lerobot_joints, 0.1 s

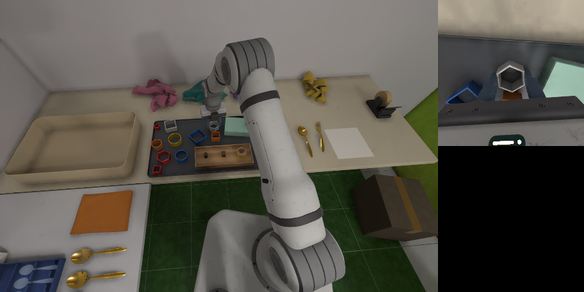R joints -29 54 86 0 39 6, 595 297 829, 0 0 -100, 40 -92 0, 45. Torso joints 540. Camera -7 163 1559, 55 10 -83, 18 -98 0
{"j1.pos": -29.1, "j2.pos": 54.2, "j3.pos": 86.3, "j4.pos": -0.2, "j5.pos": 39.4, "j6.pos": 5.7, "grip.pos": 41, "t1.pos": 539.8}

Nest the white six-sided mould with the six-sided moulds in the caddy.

{"j1.pos": -29.0, "j2.pos": 53.2, "j3.pos": 86.9, "j4.pos": -0.2, "j5.pos": 39.9, "j6.pos": 5.7, "grip.pos": 32, "t1.pos": 539.8}
